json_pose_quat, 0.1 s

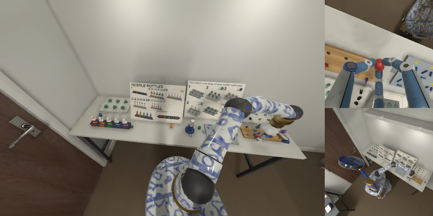R 235 -554 852, 1 2 -100, 46 89 2, 17, tips 0 -16 146, 15 9 146, -14 8 146. Base. Camera 18 134 1507, 67 -14 -73, -20 -98 0
{"arm": {"position": [0.235, -0.554, 0.852], "rotation": [0.001, 0.236, 0.972, 0.009], "gripper": 0.017, "thumb": [0.000, -0.016, 0.146], "index": [0.015, 0.009, 0.146], "middle": [-0.014, 0.008, 0.146]}, "base": [0.000, 0.000, 0.000]}

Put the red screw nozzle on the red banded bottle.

{"arm": {"gripper": 0.002, "thumb": [0.000, -0.010, 0.143], "index": [0.008, 0.004, 0.142], "middle": [-0.007, 0.004, 0.142]}, "base": [0.030, 0.050, 0.000]}
